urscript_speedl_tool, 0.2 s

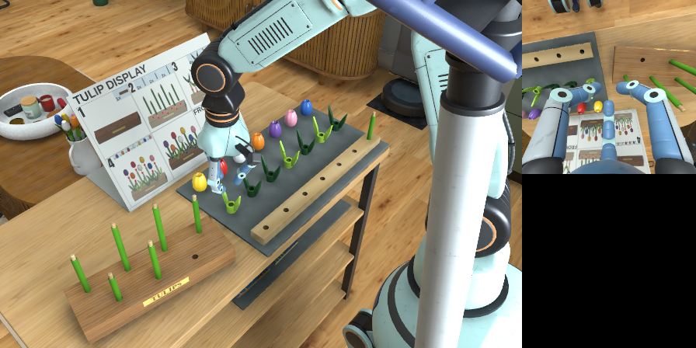R -70 632 666, -2 100 0, -99 -2 -16, 26, tips 0 -21 147, 18 10 146, -18 10 147. Base. Camera 833, 0 68 73, 100 0 0

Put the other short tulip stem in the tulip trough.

speedl(in_tool([-0.131, -0.199, 0.021, 0.00, 0.03, -0.09]), a=5)
rq_move(209)
set_thumb([0.000, 0.000, 0.000])
set_index([0.000, 0.000, 0.000])
set_middle([0.000, 0.000, 0.000])
set_base([0.000, 0.000, 0.00])
